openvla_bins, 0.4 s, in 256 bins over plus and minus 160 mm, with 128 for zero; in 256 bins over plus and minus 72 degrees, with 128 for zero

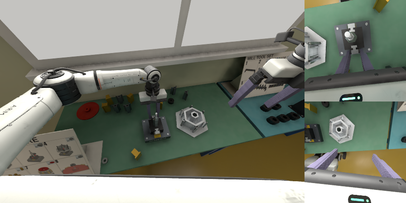R 369 8 379, 0 61 79, 100 1 -1, 128. L 8 82 591, 4 75 66, -98 16 -12, 34. Base. Head 1 52. Camera 601, 0 -62 -79

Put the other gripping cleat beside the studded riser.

128 128 128 128 128 128 255 128 133 134 128 128 128 0 128 128 128 128 128
